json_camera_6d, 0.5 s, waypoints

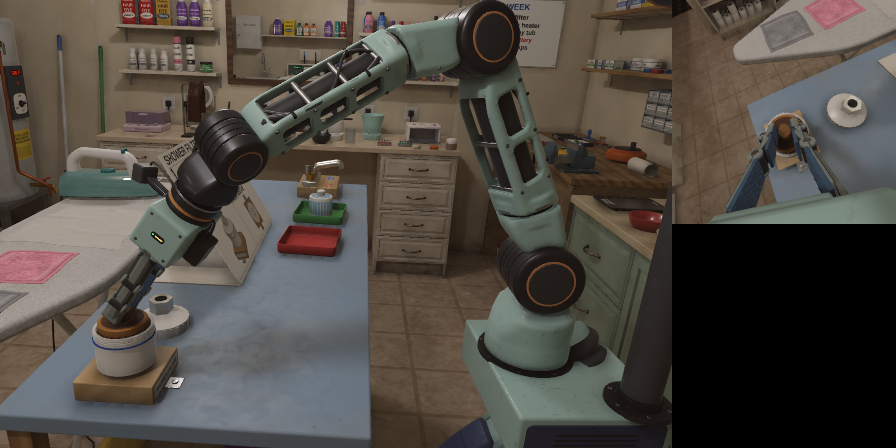R -289 107 709, -60 70 39, 23 -31 92, 23. Base. Camera 1329, 3 -95 -32
{"arm": {"position": [-0.289, 0.107, 0.709], "rotation": [-0.766, -0.642, -0.029, 0.228, -0.314, 0.922], "gripper": 0.023}, "base": [0.000, 0.000, 0.000]}

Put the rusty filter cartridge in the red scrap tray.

{"arm": {"position": [-0.280, 0.032, 0.700], "rotation": [-0.759, -0.650, -0.009, 0.255, -0.310, 0.916], "gripper": 0.000}, "base": [0.000, 0.000, 0.000]}
